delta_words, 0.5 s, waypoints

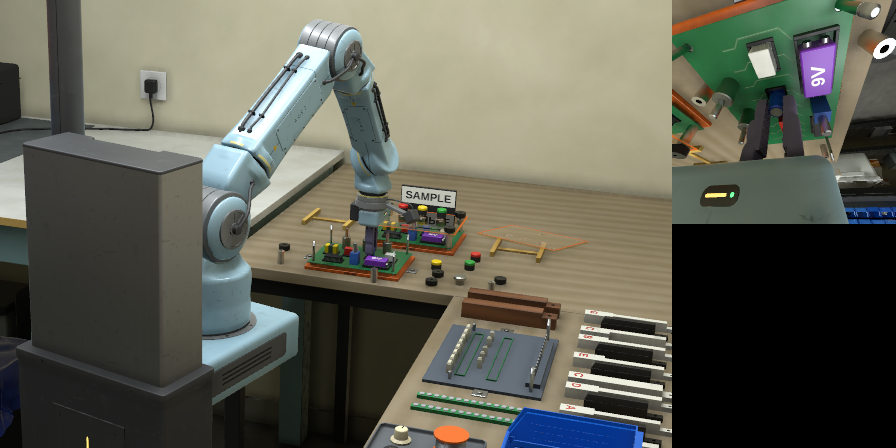R 98 733 2207, 0 100 0, -29 0 -96, 15. Base. Camera 775, 1 30 96, 100 -4 0

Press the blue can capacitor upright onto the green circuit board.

R down 4 close 15
